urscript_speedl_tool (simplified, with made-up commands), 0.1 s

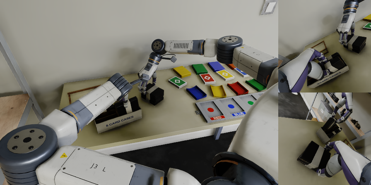R 31 612 789, 0 100 0, -69 0 -73, 69, tips 15 6 124, 24 89 125, 6 89 125, -10 40 64, -21 39 57. L -85 546 606, 12 99 12, 40 7 -91, 17, tips 16 -30 124, 24 -62 126, 7 -61 125, -10 -43 56, -22 -42 51. Base. Camera 671, -2 63 78, 100 3 0

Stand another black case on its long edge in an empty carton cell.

right: speedl(in_tool([0.000, 0.000, 0.000, 0.00, 0.00, 0.00]), a=5)
right: rq_move(113)
right: set_thumb([0.000, 0.000, 0.000])
right: set_index([0.000, 0.000, 0.000])
right: set_middle([0.000, 0.000, 0.000])
right: set_ring([0.000, -0.001, -0.010])
right: set_little([0.005, -0.010, -0.002])
left: speedl(in_tool([0.013, -0.019, 0.032, -0.14, -0.21, 0.00]), a=5)
left: rq_move(249)
left: set_thumb([0.000, 0.000, 0.000])
left: set_index([0.000, 0.000, 0.000])
left: set_middle([0.000, 0.000, 0.000])
left: set_ring([0.000, 0.000, 0.000])
left: set_little([0.000, 0.000, 0.000])
set_base([0.000, 0.000, 0.00])
